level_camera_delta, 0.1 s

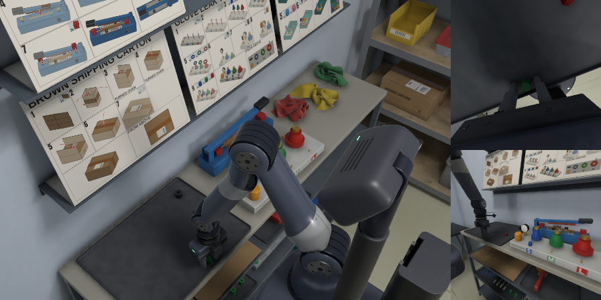R -47 1254 765, 1 100 0, 75 0 66, 36. Base. Camera 2114, 0 71 70, 100 0 0

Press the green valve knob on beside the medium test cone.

R500500500500500500474 B500500500
